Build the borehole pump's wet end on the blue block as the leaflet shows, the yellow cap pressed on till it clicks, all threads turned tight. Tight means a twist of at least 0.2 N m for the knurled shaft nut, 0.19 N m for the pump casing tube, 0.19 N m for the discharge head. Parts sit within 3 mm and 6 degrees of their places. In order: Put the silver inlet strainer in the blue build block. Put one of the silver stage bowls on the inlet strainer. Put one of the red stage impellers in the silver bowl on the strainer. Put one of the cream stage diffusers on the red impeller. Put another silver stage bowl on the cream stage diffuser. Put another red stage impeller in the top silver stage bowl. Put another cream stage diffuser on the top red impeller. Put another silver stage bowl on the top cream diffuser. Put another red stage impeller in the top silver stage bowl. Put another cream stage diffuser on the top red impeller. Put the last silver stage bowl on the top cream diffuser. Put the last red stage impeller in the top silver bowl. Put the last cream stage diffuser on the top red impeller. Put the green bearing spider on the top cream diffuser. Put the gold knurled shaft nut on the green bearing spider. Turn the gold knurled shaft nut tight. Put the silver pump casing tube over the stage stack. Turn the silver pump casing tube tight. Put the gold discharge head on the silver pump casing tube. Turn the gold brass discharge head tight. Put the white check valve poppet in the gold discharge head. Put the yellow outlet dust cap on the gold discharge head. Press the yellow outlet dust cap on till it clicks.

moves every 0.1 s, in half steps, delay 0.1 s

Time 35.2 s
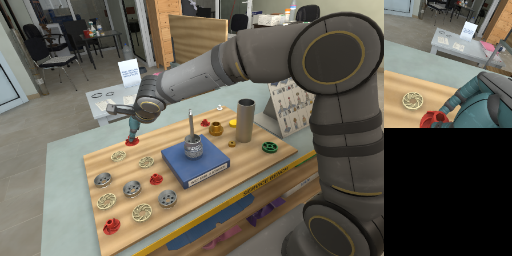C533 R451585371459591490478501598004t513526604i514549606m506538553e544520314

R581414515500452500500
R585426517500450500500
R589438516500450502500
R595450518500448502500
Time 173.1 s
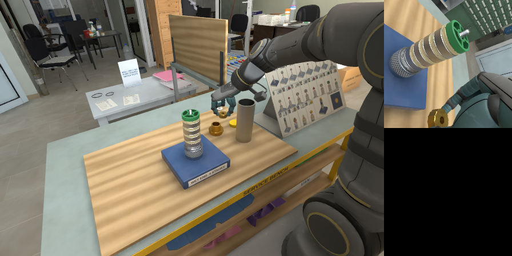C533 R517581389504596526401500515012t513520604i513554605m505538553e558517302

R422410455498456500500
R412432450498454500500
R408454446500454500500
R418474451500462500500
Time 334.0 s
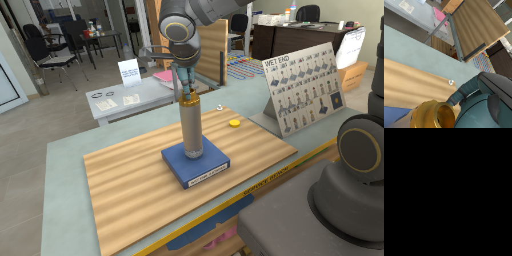C533 R494558376500600500511500599019t510518604i512561605m506538552e563490317

hold
R500500500500508500500t511523493
R500500500500516500500
R500500500500524500500
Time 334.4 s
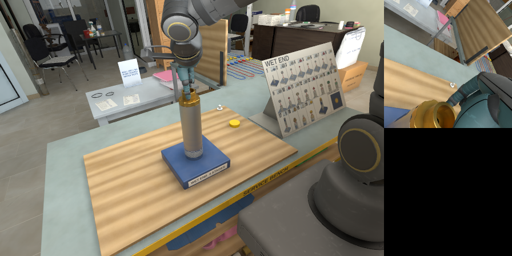C533 R494558376500600500509500600019t511518604i512561605m506538552e563490317

R500500502500526500500
R500500502500494500500
hold
hold
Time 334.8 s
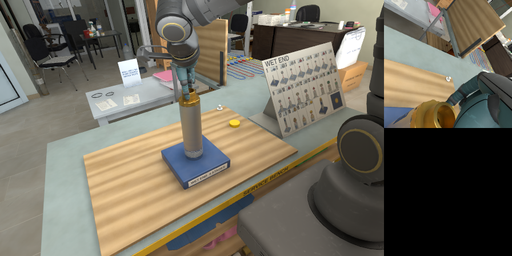C533 R494558376499600500518500598019t510518604i513561605m506538552e562491320

hold
hold
R500498500t506512498i501488498
Rt499500500i501500500
R500496500t500499500i500501500
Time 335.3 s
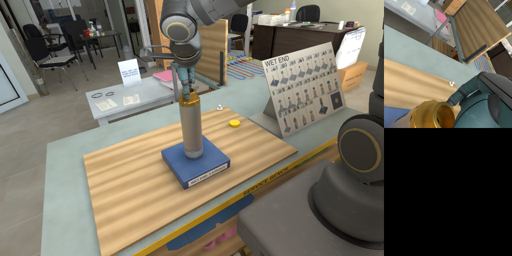C533 R494558376499600500511500599020t512517604i512561605m506538552e562490317

R500496502t500498500i500501500
R502494502t501498500i500501500
Rt501497500i500502500
R502492502t501492500i500508500m500499504
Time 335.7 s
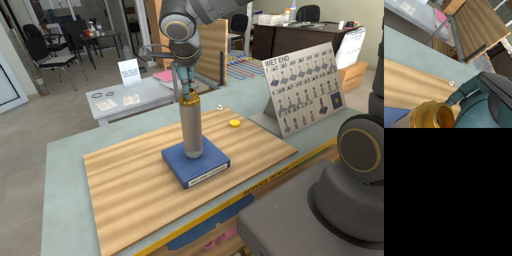C533 R494557376499600500511500599023t511515604i512564606m506538552e562490317

R502488502t501494500m500498506
R500474502i500504500m500499507
R504460506m500500506
R513448529500504502500
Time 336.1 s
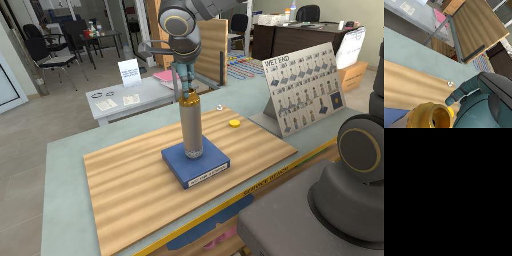C533 R494555376499600500511500599032t512509604i512571606m506536559e563490317

R524446559502506506500m500500503
R538468591502510508500
R547494612502512510500
R551520622504514512500
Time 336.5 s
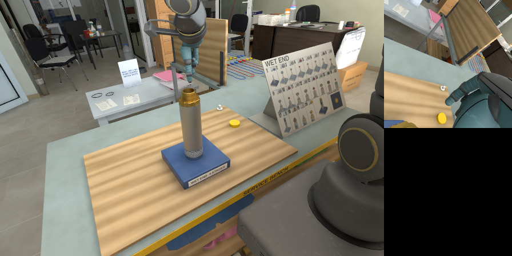C533 R497548385497600501515500599032t512508604i512570606m506536562e563490316

R551534626504516512500
R551546622504516512500
R551558620504516512500
R549568614504514512500
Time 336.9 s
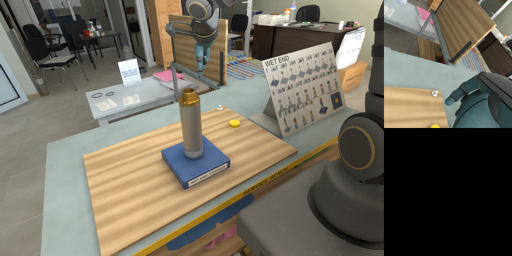C533 R505553405490599503524499597032t512508604i512570606m506536562e564491325

R546576610506514512500
R544584604506514512500
R542588600504514512500e505540578
R542592596504514512500e505546580
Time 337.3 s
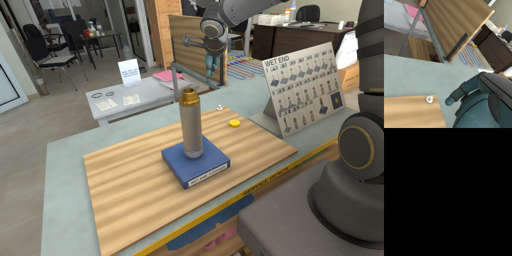C533 R512563421485599506530499595032t512508604i512570606m506536562e565496337

R542596594504514512500
R540596594504514512500
R538598595504514512500
R538596595504514512500
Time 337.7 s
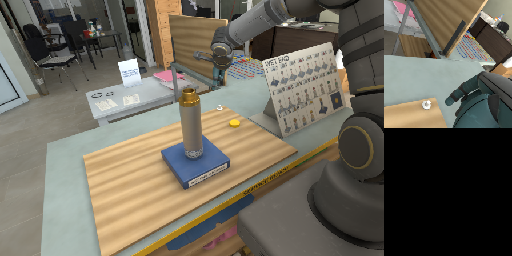C533 R519580438479597510539499592032t512508604i512570606m506536562e565504350

R540596592506516512500
R540594592506514512500
R536590587506514512500
R529574573504512510500
